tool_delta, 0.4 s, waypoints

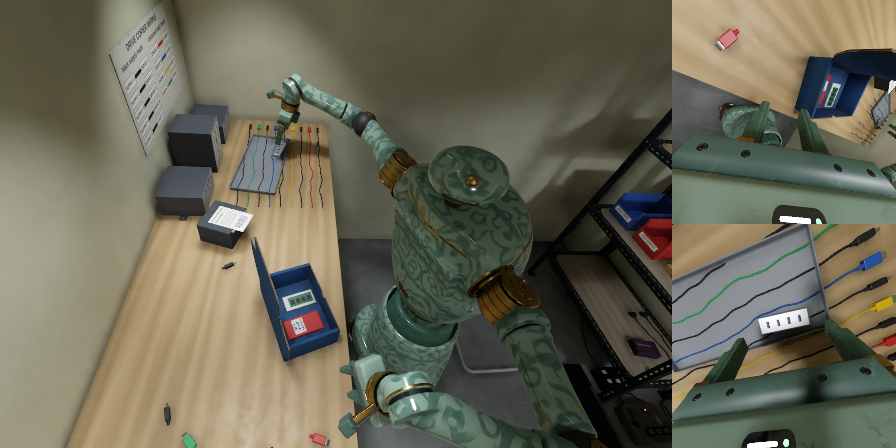R -137 774 1210, -23 97 5, 18 -1 98, 108. L 105 726 242, -33 86 40, -35 -50 79, 40. Base. Camera 1714, 8 73 68, 99 -10 0

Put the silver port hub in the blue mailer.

R500500570499500501500 L500500500 B500500500
